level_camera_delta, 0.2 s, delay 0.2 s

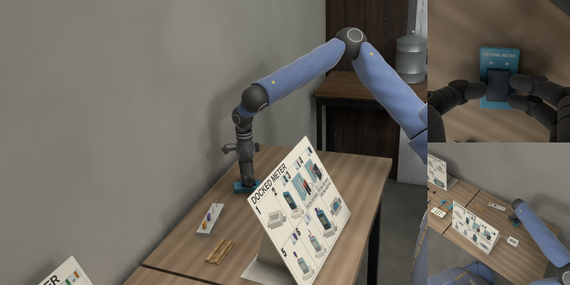R 46 863 1569, 1 100 1, -3 -1 100, 29, tips 0 -28 159, 15 24 160, -15 24 160. Base. Camera 894, -4 40 91, 100 10 0

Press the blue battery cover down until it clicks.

R500498500500500500501t500501500i500502500m500502500 B500500500
